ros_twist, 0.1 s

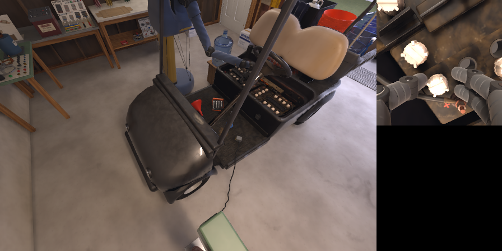R 464 -967 532, 0 0 -100, 85 -53 0, 40, tips 0 -30 176, 15 28 178, -15 36 178. Base. Camera -933 -1978 1822, 29 51 -81, 87 -50 0

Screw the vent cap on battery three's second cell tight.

twist: {linear: {x: -0.007, y: 0.006, z: 0.005}, angular: {x: -0.01, y: 0.01, z: 0.86}}
gripper: {position: 0.037}
thumb: {thumb_x: 0.000, thumb_y: 0.000, thumb_z: 0.000}
index: {index_x: 0.000, index_y: 0.000, index_z: 0.000}
middle: {middle_x: 0.000, middle_y: -0.023, middle_z: -0.003}
cmd_vel: {linear: {x: 0.000, y: 0.000}, angular: {z: 0.00}}
